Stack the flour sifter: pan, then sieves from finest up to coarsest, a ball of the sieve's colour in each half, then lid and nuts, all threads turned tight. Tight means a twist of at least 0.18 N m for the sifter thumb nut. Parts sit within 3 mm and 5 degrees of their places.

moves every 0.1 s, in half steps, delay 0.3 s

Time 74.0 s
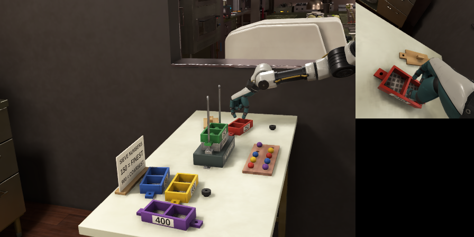C517 R562635679500600500417500555015t515526624i515568626m506543574r490540566l479539559e653570628

hold
Rt500496501i500505501m500500505
Rt500485502i502517502m499504521
Rt500472501i504528501m499526543
Rt500468498i504530498m499549544
Rt500476497m501557529
Ri505510497m501537508
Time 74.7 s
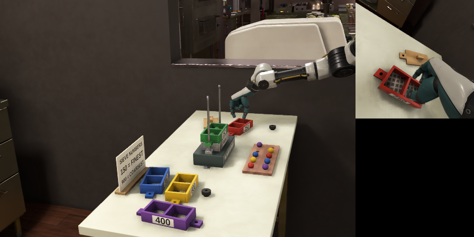C517 R562635679500600500417500555029t515517626i516579628m505544587r490540566l479539559e653570628

Rm501520501
hold
hold
R503518497t500504501i501498500m500496500
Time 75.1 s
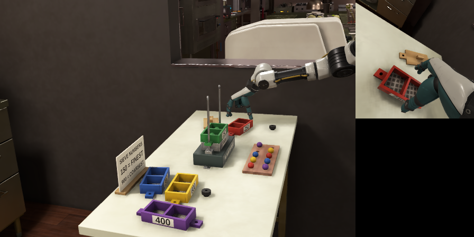C517 R562635679500600500417500555096t515489623i522602625m506601625r490540566l479539559e653570628

R503538495
R501548494t500508501
R500540498m500496500
R502522498t500505500m500496500
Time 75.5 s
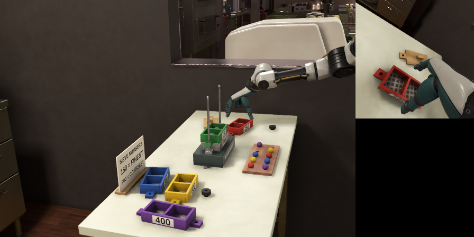C517 R563638679500600500417500555096t515490624i524599626m506604626r490540566l479539559e652572626

Rt500504500i500504498m501496500
R503496497t500505500i500508498m501496500
Rt500505500m500496500
Rt500505500i500507498m500495500
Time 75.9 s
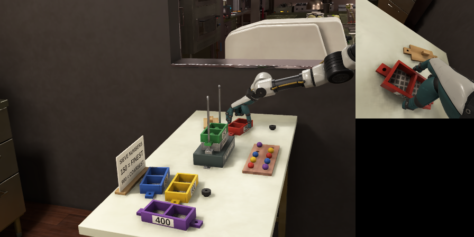C517 R562645679500600500417500555084t515498624i524595627m506599626r490540566l479539559e648574622

Rt500505500m500495500
Rt500505500m500495500
Rt500499500m500495500
Rt500498500m500499500
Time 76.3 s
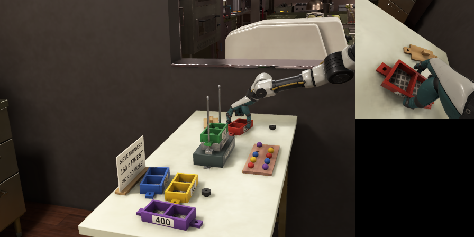C517 R563645679500600500417500555080t515503624i524603625m506593626r490540566l479539559e648574622

Rt501512500i500495502m500495500r500500499l500500499
Rt501525498i500489503m500490499r500500497l501500497
Rt502534495i499484503m500484497
Rt501529496m500482497r500500497
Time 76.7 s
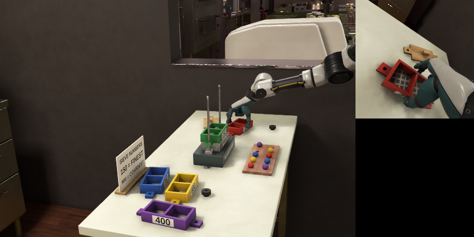C517 R563645679500600500417500555078t515504624i524603625m506590626r490540566l479539559e648574622

R501488496t501529495i499489501m499477496r500500497l501500497
R499474494t501530494
R489456486i500492501r500500497
R471440472t500530494r500501497l500500498
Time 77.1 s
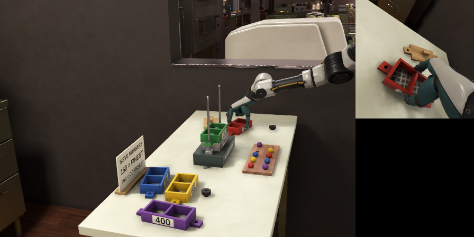C517 R563645679500600500417500555067t516510625i523594627m506592625r490540562l479539557e648574622

R456428457
R444418449
R439414448r500501498l500501499
R439412448
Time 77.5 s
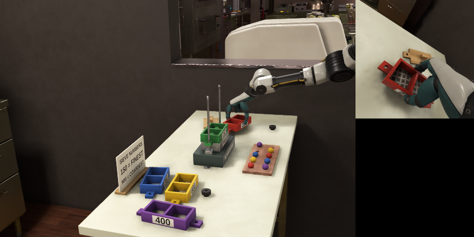C517 R559637675500600500417500555067t516510625i523593627m506591625r490541559l479539554e649573624

R439410448
R442408449500498500500t499530495r499501499l500501499
R444408451
R448408450500496500500
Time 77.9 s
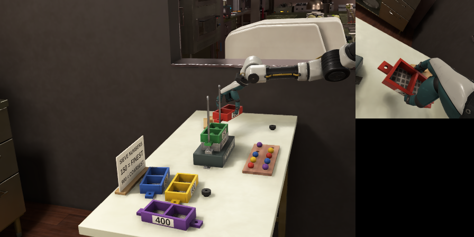C517 R546621665500600500417500555067t516510624i523593627m506591625r490542557l479540552e641572621

R450406450500494500500
R452404447500494500500
R457406444500492500500
R462406439500490500500
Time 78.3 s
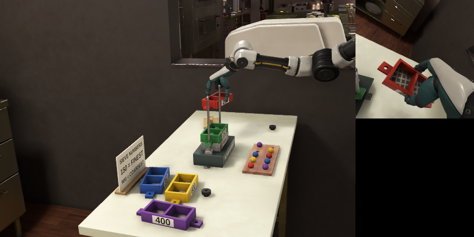C517 R535603655500600500416500554067t515510625i523593627m506591625r490542556l478541551e629569615

R472410430500488500500
R482418420500488500500
R494434407500486500500
R506450396500486502500
